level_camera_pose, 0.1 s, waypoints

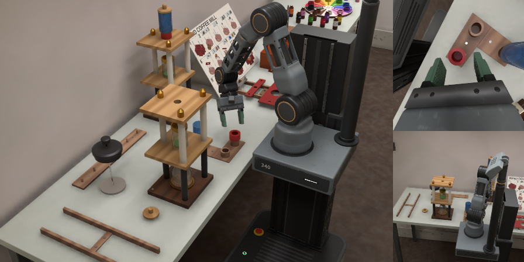R 115 1080 1620, 12 87 -48, -97 0 -24, 60. Base. Camera 2006, -1 57 82, 100 3 0
R529770655512587452403500476060 B500500500

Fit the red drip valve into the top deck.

R529772657513587452403500474060
